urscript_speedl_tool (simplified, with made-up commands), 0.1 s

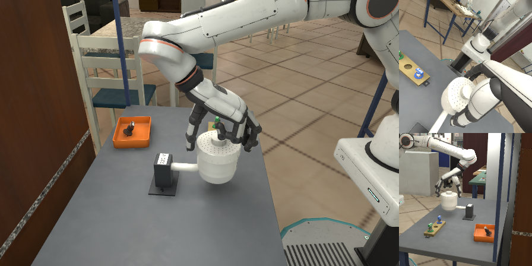R 62 411 580, 0 100 0, 99 0 11, 127, tips 21 -7 176, 33 141 178, 9 141 178, -14 57 94, -31 56 84. Base. Camera 563, 1 55 84, 100 -3 0

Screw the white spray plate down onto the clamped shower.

speedl(in_tool([0.000, 0.002, -0.006, -0.01, 0.02, -1.80]), a=5)
rq_move(17)
set_thumb([0.000, 0.000, 0.000])
set_index([0.000, 0.000, 0.000])
set_middle([0.000, 0.000, 0.000])
set_ring([0.000, 0.000, 0.000])
set_little([0.008, 0.001, 0.009])
set_base([0.000, 0.000, 0.00])
